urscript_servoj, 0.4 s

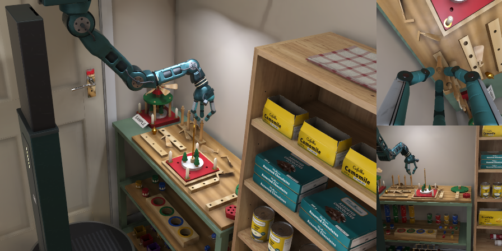R joints 4 33 67 -32 -76 -127, 595 -97 160, 0 0 -100, -55 84 0, 24, tips 0 -20 152, 18 10 152, -17 10 152. Torso joints 792. Base. Camera -426 -1694 1193, 44 75 -50, 87 -49 4
servoj([0.0768, 0.5740, 1.1762, -0.5551, -1.3209, -2.2084])
rq_move(214)
set_thumb([0.000, -0.020, 0.152])
set_index([0.018, 0.010, 0.152])
set_middle([-0.017, 0.010, 0.152])
set_torso([0.792])
set_base([0.000, 0.000, 0.0000])

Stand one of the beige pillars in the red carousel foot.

servoj([0.0780, 0.5713, 1.0976, -0.5677, -1.2521, -2.1624])
set_thumb([0.000, -0.021, 0.152])
set_middle([-0.017, 0.011, 0.152])
